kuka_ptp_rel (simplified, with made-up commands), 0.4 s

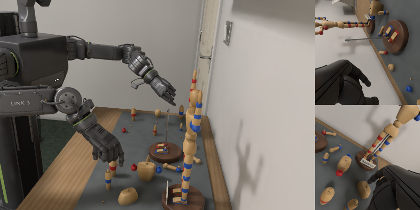R joints 87 65 -86 101 69 -58 43, 578 -301 109, 0 10 -100, 100 0 0, 46, tips 13 -1 105, 13 79 105, 5 37 62, -8 34 56, -18 33 51. L joints 85 34 -83 100 36 -62 3, 646 93 160, 62 41 -67, -55 83 0, 13, tips 13 -22 104, 13 -58 106, 5 -37 63, -8 -34 55, -18 -33 50. Torso joints 586. Base. Camera 892 -852 538, -29 88 -38, 94 33 6

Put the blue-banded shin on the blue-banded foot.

R: PTP_REL {A1 -1.68, A2 0.27, A3 0.22, A4 -0.63, A5 0.72, A6 2.25, A7 -0.36}
R: GRIP(24.5)
R: SET_thumb({thumb_x 0.6, thumb_y 16.3, thumb_z -0.8})
R: SET_index({index_x 0.5, index_y -16.0, index_z -0.8})
R: SET_middle({middle_x 0.0, middle_y 0.0, middle_z -1.0})
R: SET_ring({ring_x -0.3, ring_y 0.1, ring_z -1.4})
R: SET_little({little_x 0.1, little_y -0.1, little_z -1.4})
L: PTP_REL {A1 -1.00, A2 5.73, A3 0.60, A4 6.36, A5 -0.22, A6 -0.47, A7 0.39}
L: GRIP(13.2)
